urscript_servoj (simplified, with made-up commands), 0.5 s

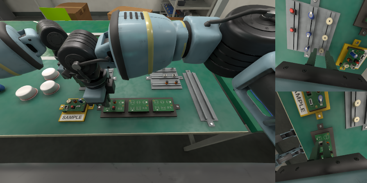R joints 135 -5 -95 89 -81 85 3, 422 115 63, 0 -1 -100, 100 1 0, 12. L joints 119 47 -81 99 86 -95 -38, 551 255 38, 0 0 -100, -100 -2 0, 28. Torso joints 259. Base. Head 0 54. Camera 231 1 399, 58 0 -81, 0 -100 0
right: servoj([2.3567, -0.0927, -1.6501, 1.5580, -1.4075, 1.4862, 0.0520])
right: rq_move(228)
left: servoj([2.0855, 0.8225, -1.4109, 1.7270, 1.5074, -1.6566, -0.6552])
left: rq_move(190)
set_torso([0.259])
set_base([0.000, 0.000, 0.0000])
set_head([-0.0006, 0.9479])

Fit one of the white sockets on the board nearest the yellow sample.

right: servoj([2.3270, -0.1112, -1.6744, 1.5573, -1.4358, 1.4581, 0.0695])
right: rq_move(236)
left: servoj([2.0858, 0.8221, -1.4117, 1.7301, 1.5049, -1.6560, -0.6517])
set_base([0.000, 0.000, -0.0002])
